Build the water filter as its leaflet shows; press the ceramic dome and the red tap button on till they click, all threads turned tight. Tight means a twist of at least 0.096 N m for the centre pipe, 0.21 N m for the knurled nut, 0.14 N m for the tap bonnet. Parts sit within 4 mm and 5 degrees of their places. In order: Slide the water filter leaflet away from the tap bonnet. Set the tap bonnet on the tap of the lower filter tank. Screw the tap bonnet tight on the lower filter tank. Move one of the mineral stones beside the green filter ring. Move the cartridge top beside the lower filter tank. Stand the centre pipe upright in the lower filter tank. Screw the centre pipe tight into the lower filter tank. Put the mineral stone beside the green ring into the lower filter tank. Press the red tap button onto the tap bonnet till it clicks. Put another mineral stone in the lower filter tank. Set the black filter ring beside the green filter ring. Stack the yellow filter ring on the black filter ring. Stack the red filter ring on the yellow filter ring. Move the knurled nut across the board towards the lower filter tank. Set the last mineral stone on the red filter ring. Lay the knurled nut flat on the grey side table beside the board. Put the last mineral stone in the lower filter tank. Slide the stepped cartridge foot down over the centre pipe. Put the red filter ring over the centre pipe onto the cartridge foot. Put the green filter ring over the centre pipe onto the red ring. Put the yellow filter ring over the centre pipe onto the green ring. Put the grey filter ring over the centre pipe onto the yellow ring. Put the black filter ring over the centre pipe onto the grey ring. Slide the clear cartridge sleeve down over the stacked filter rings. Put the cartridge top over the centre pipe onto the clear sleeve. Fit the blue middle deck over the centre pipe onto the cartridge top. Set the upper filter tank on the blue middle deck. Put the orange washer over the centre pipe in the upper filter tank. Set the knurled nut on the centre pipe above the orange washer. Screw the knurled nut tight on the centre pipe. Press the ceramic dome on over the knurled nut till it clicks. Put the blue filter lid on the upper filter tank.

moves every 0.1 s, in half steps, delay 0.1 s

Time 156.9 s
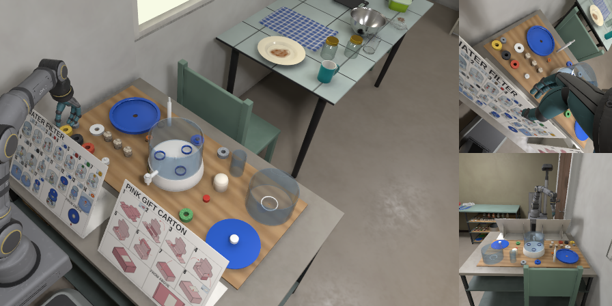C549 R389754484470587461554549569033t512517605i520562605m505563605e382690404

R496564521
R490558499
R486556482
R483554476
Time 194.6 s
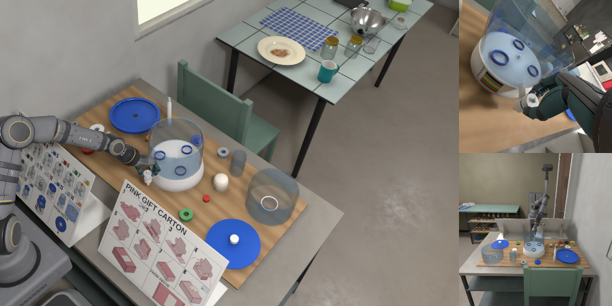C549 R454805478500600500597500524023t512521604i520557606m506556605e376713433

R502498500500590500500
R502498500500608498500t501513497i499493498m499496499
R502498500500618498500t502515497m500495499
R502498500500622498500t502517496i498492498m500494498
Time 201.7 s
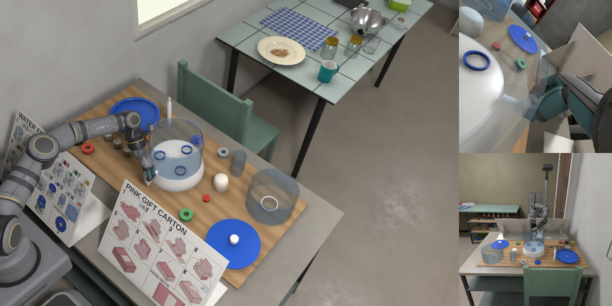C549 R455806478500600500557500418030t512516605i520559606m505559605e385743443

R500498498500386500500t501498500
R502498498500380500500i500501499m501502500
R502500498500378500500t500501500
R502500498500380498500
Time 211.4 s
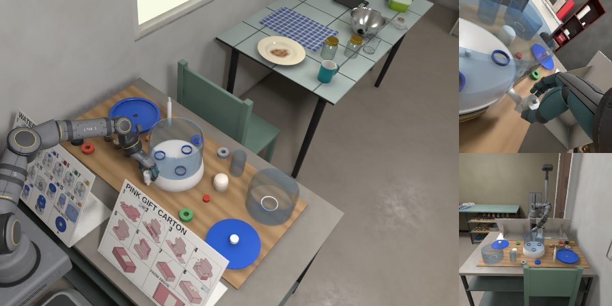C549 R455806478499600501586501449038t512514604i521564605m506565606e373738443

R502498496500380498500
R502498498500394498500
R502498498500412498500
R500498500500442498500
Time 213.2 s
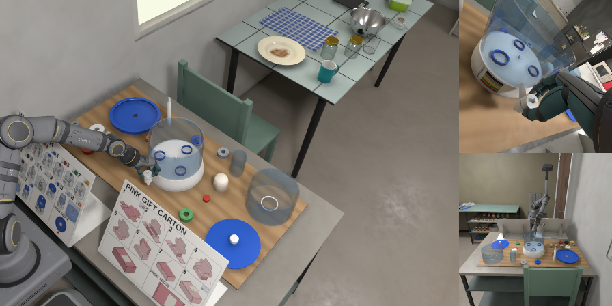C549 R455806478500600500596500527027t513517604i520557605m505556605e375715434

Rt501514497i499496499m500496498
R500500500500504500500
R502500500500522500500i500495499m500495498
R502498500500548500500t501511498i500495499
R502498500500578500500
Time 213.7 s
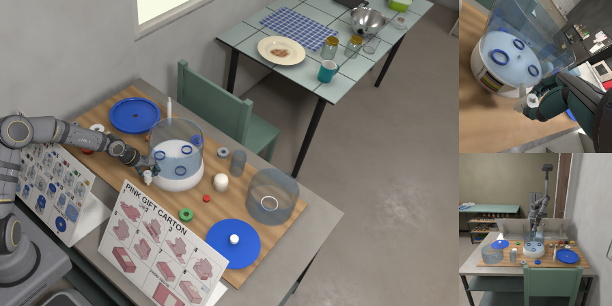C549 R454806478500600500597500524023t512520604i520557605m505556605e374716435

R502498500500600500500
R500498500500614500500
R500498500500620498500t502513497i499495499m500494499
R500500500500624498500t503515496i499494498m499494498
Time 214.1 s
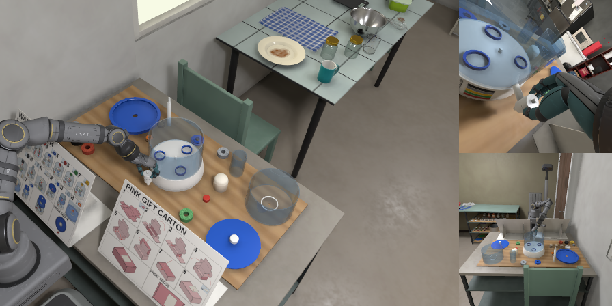C549 R455806478499600500598501478023t512520604i520556605m506556605e368730441

R500500500500622498500t503516496m499492497
R500500498498608500500
R500498498498588500500t504515496
R500498498498558500500i499493498
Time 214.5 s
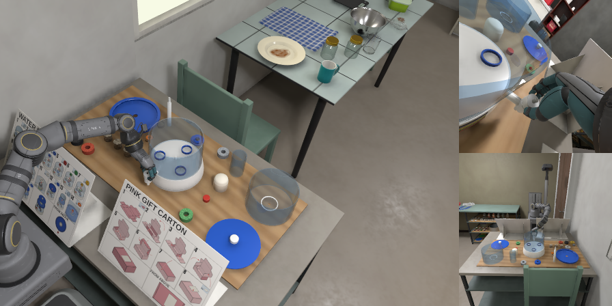C549 R454806478500600501565500424023t511521604i520556605m505556605e379742444

hold
hold
Rt502512497i499494499m500493498
R502498500t501510498i499495499m500495498
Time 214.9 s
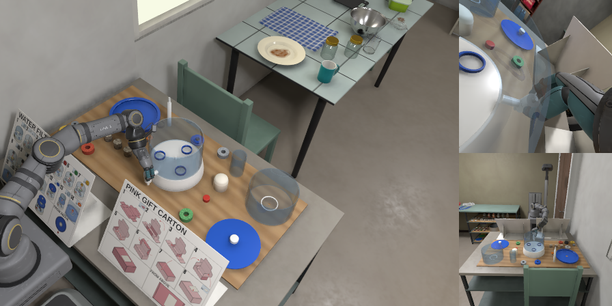C549 R454806478501600500544499410022t513521604i520557605m505556605e389746442

hold
hold
R502498500502498500500t501508499i499496499m500496499
Rt500503500i500499500m500499500
Rt500499500i500501500m500501500
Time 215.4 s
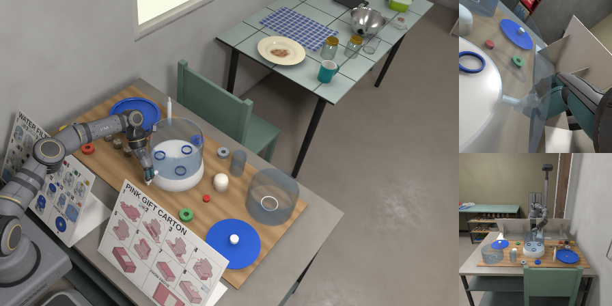C549 R454806478500600500544500410023t513521604i520557605m505556605e389746442

R502500500500494500500i500501500m500501500
R502500500500476500500t500498500i500502500m500502500
R502500498500454500500t501498500i500502500m500502500
R502498498500424500500t501495500i500505500m500506500e404464507
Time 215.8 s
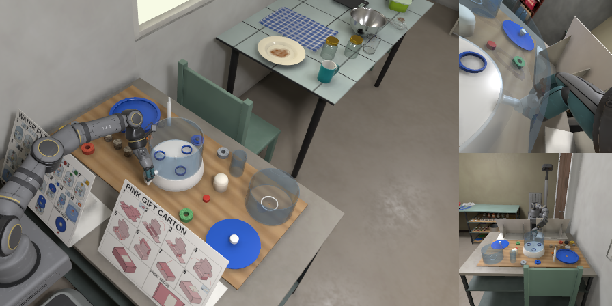C549 R455806478500600500547500412027t512519605i520559605m505558605e387746443

R500498498500402500500t500496500i500505500m500506500
R502498498500386500500
R502498498500380498500m501502500
R502498496500378498500
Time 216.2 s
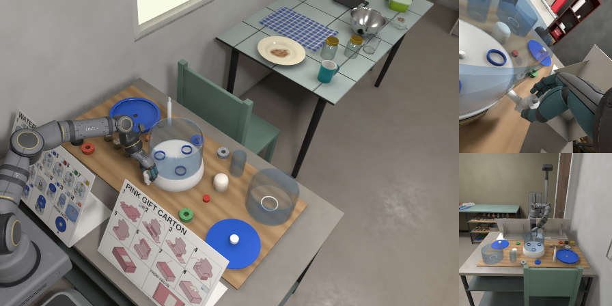C549 R455806478499600501581501442037t513515605i520564605m505564605e373739443

R502500496500380498500
R500500498500392498500
R502498498500412498500
R500496502500442498500
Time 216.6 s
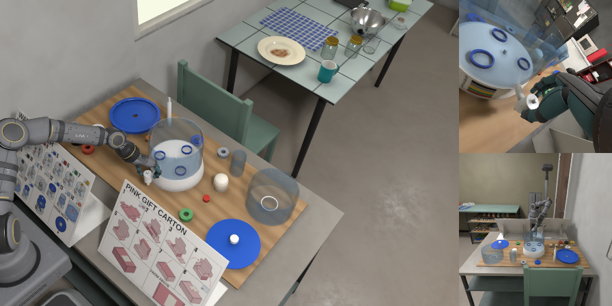C549 R455806478499600500600501501037t513514605i520564605m506565605e369723439

hold
hold
hold
hold
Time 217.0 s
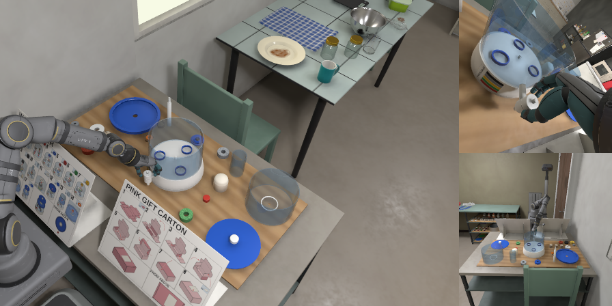C549 R454806478500600500597500526037t513514605i520564605m506565605e375715435

hold
Rt500506500i500495500m500495500
R502500498
Ri500495500m500495500
Rt500500499i500495500m500495500
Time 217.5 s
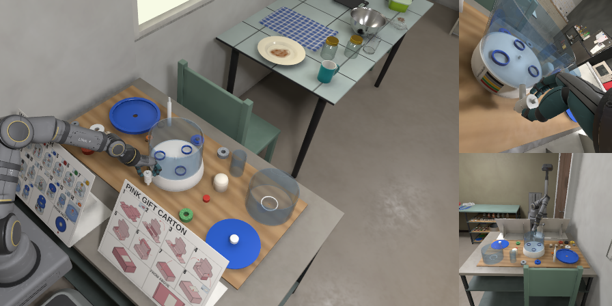C549 R455806478500600500596500527031t513518605i520561605m506561605e375715434

Rt500499500i500495500m500495500
Ri500495500m500495500
Ri500499500m500494500
Rt500505499i499498499m500498499
Rt501511498i499495499m499496498
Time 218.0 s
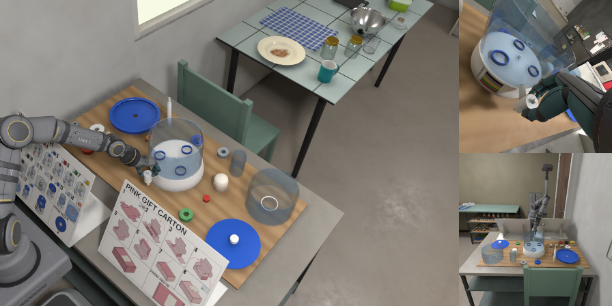C549 R455806478500600500596500526026t513517605i520556605m506555606e375715434

Rt501515497i499493498m499494497
R502500500500512500500t501511498i499494499m500495498
R502500500500534500500t501511498i499493499m500494498
R502500500500564500500
R502498500500590500500t501513497i499493498m500494498
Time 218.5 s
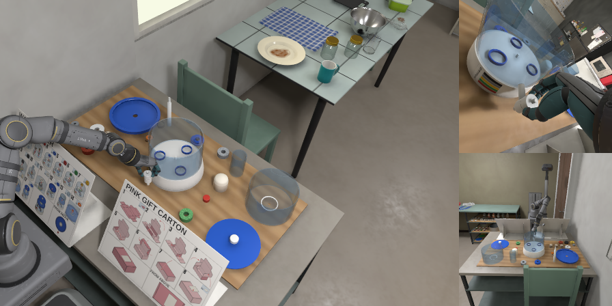C549 R455806478499600500598501518023t513519604i520555606m505555605e373717436

R500498500500608500500t501515496i499492497m500493497
R500498500500618498500t502516496
R500500500498622498500t503517496m499492497
R500500498498624498500
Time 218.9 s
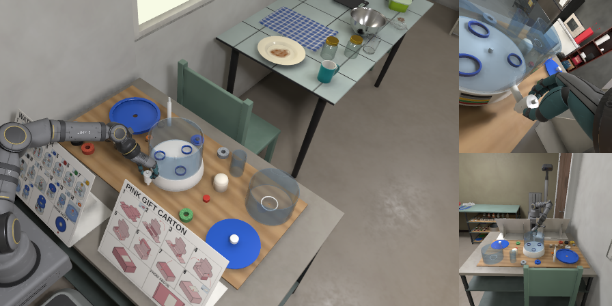C549 R455806478499600501595501470023t511519604i520554605m506555605e368732442

R500500498498616498500
R500498498500600500500
R500498498500572500500
R500498498500544500500
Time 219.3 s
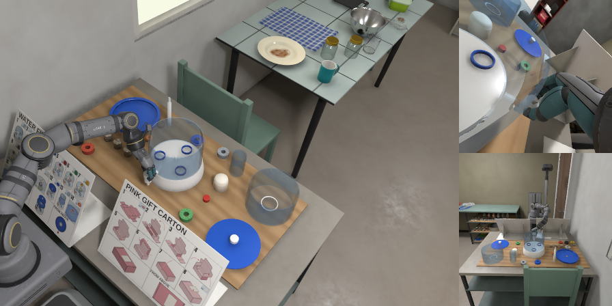C549 R455806478500600500555500417023t511519604i520554605m505555605e382744444

hold
hold
hold
hold
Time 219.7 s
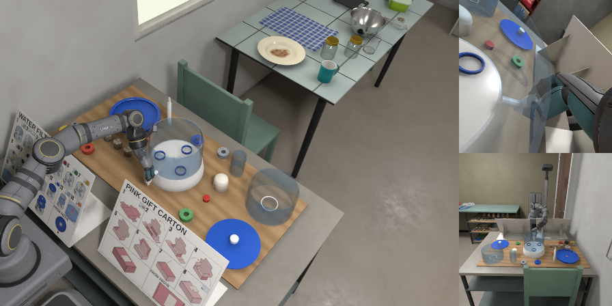C549 R455806478501600500543500410023t512519604i520554605m505555605e389747442

hold
R502498500500498502500t501508498i499496499m500495498
R502498500500496502500t501500500i500499500m500499500
Rt500499500i500501500m500501500
R500500500500494500500t500499500i500502500m500502500
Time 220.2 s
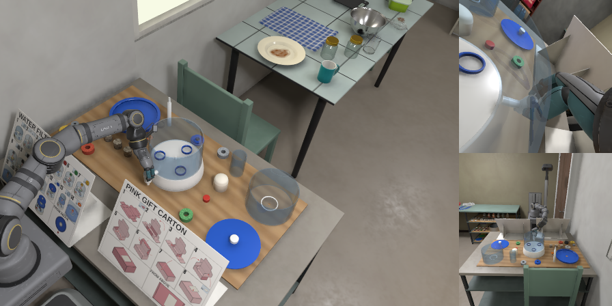C549 R455806478500600500544500410024t512518604i520555605m505556606e389746442

R502500500500478498500t500498500i500502500m500502500
R502500498500454498500t500497500i500503500m500503500e431482510
R502500498502426498500t500495500i500508500m500508500
R500498496500402500500t501497500i500507500m500507500
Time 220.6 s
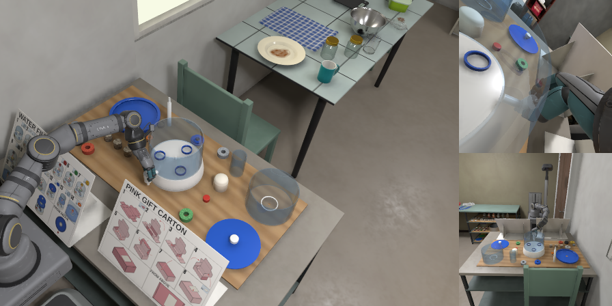C549 R455806478500600500556500417031t512515605i520558605m505559606e385745443

R500498496500388500500t501499500
R500498496500380500500
R500500498500378498500
R502500498500378498500
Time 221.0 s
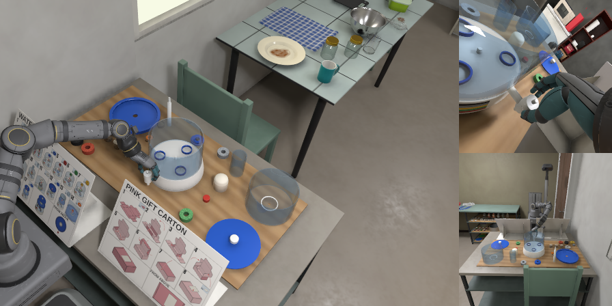C549 R455806478499600501593501462039t513514604i520564605m505565606e370736443

R500500498500392498500
R502498498500412498500
R500496500500442498500
hold
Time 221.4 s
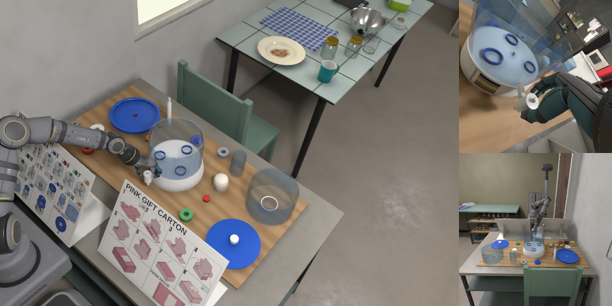C549 R455806478499600500598501518039t513514604i520564605m505565606e371720437

hold
hold
Rm500499500
hold
Rt500504500i500497500m500496500
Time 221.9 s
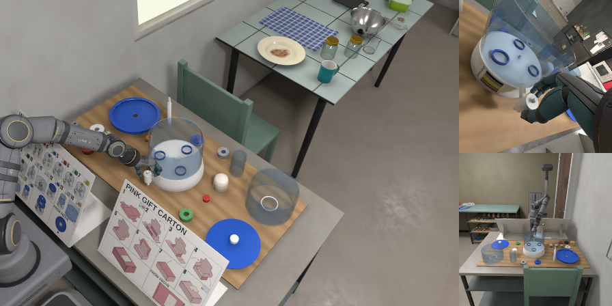C549 R455806478500600500596500526038t513514604i520564605m505565606e374715435

Rt500505500i500495500m500494500
R502500500t500505500i500494500m500494500
Rt500505500i500494500m500494500
Rt500504500i500494500m500494500
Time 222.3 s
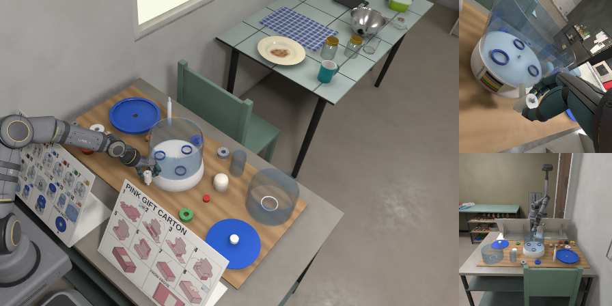C549 R455806478500600500596500526028t513518605i520559605m505559606e375715435

Rt500499500i500494500m500494500
Rt500501500i499499500m500498500
Rt501508498i499497499m500497498
Rt501515497i499495498m500495497
Rt501519495i499492497m500492496
R502498498500504500500
R502500498500524500500i499491498
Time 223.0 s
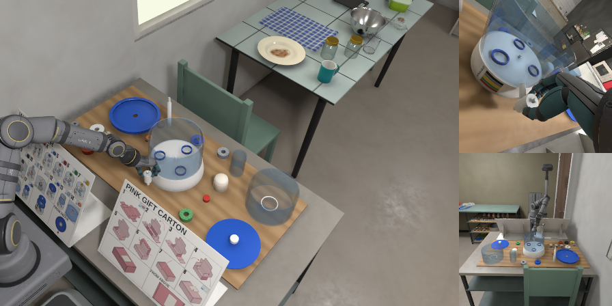C549 R455806478500600500596500526023t513520604i520556605m505555605e375715435

R502498498500548500500
R502498500500578500500
R500498500500600500500
R500498500500614498500
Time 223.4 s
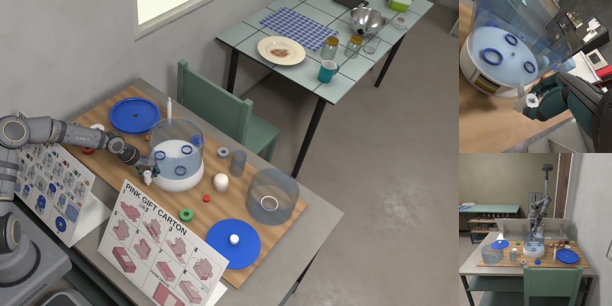C549 R455806478499600500600501507022t512520604i521555605m505554605e370722438

R500498500500620498500
R500498500498624498500
R500498498498622498500t505517496i498493498
R500498498498608500500
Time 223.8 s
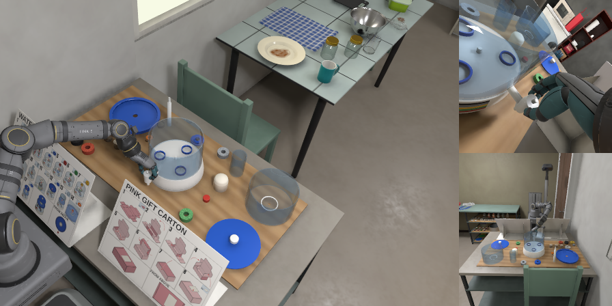C549 R455806478499600501585501447022t510520604i521555605m505555605e371738443

R500498498500588500500
R500498498500558500500
hold
hold
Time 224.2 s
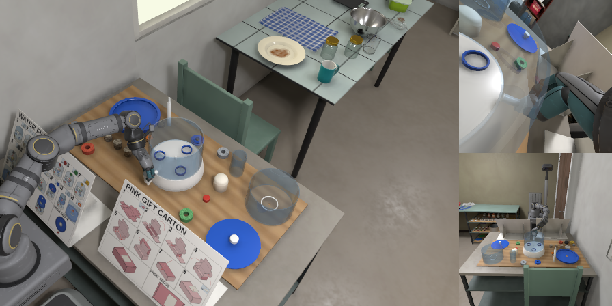C549 R454806478501600500548500412022t512520604i520555606m505555605e386746443

R502498500
hold
hold
R502498500500498502500t503513497i499493498m500494498
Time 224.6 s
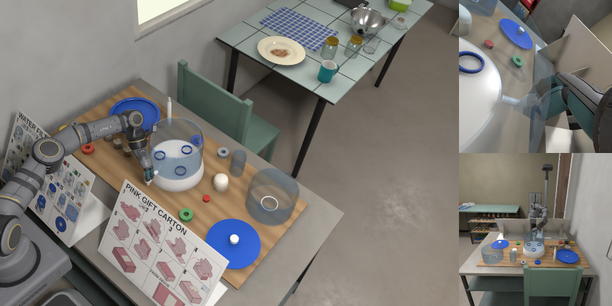C549 R454806478500600500543500410022t513520604i520556606m505555605e389747443

R502498500500496500500t501504499i500498499m500498499
Rt500499500i500501500m500501500
R502498500500494500500t500499500i500501500m500501500
R502500500500478500500t500498500i500502500m500502500
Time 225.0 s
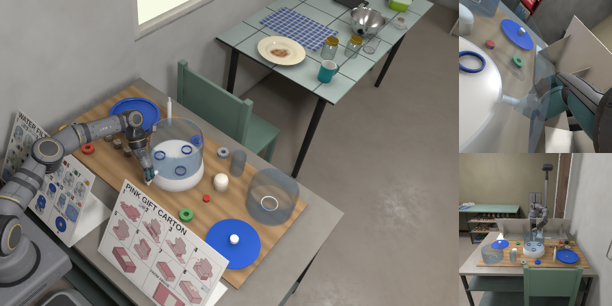C549 R454806478500600500544500410024t512519604i521557605m505556605e388747443

R502500498500456500500t500498500i500502500m500502500e437484510
R502500500502426500500t500495500i500506500m500506500
R502498498502402500500i499507500m500508500
R502498498500386500500m500506500
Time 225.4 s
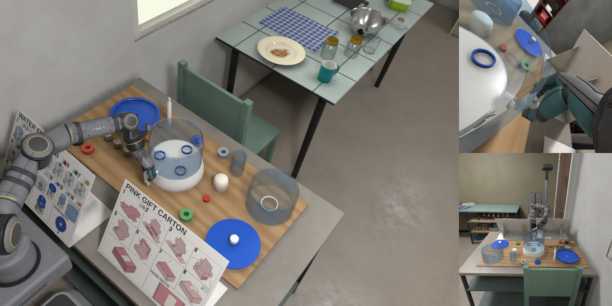C549 R455806478500600501565501424033t512515605i521561606m505561606e381744444

R502498496500380498500t501499500m500502500
R500498498498376498500
R502500498500380498500
R502500498500392498500
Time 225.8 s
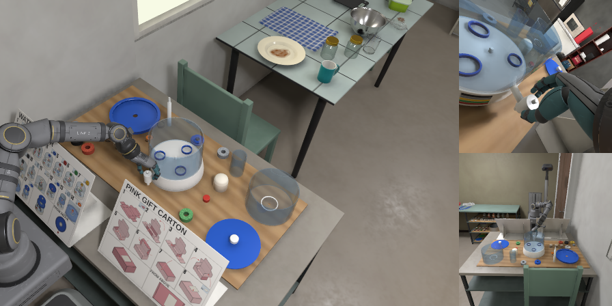C549 R455806478499600501598501478039t513514605i520565606m505565606e368733442

R502498498500412498500
R500496500500442498500
R500496502
hold
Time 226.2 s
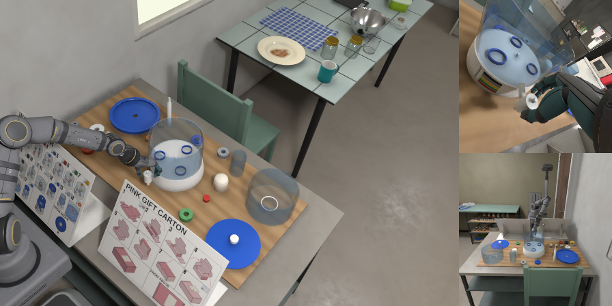C549 R455806478499600500598501521039t513514605i520565606m505565606e373717436

hold
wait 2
Rt500506500i500495500m500494500
hold
Rt500506500i500495500m500494500
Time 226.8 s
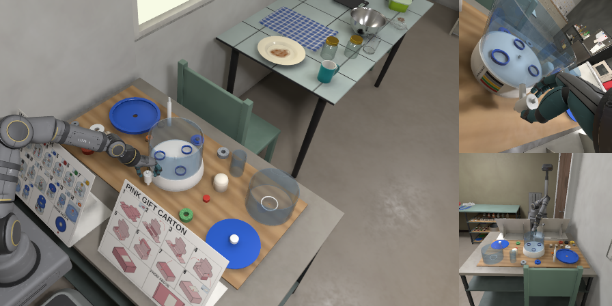C549 R455806478500600500597500526038t513514605i520565606m505564606e374716435

Rt500502500i500494500m500494500
Rt500499500i500494500m500494500
Rt500499500i500494500m500494500
Rt500502499i500499499m500498499
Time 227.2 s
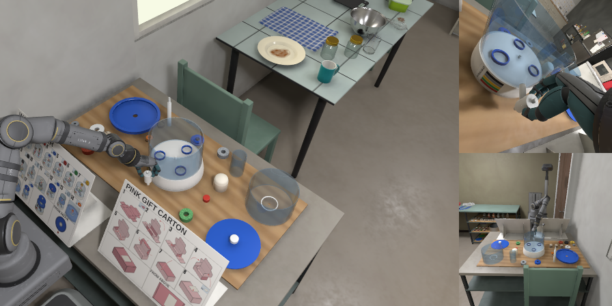C549 R455806478500600500597500526026t513518605i520557606m505556606e374716435

Rt500509498i500497499m500497498
Rt501516497i499495498m500494497
Rt501518496i499492498m500492497
R502500498500512500500
R502500498500534500500i499492498m499491497
